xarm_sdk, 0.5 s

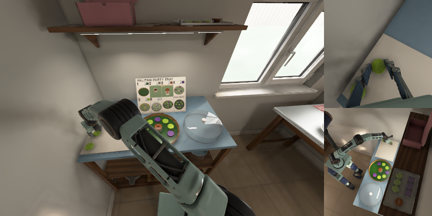R 414 664 34, 21 37 -90, 86 -50 -1, 49. Camera 3 144 673, 74 8 -66, 11 -99 0
arm.set_servo_cartesian([414.3, 664.0, 34.4, -179.4, -25.2, 59.4])
arm.set_gripper_position(304)

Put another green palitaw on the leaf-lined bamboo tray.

arm.set_gripper_position(276)
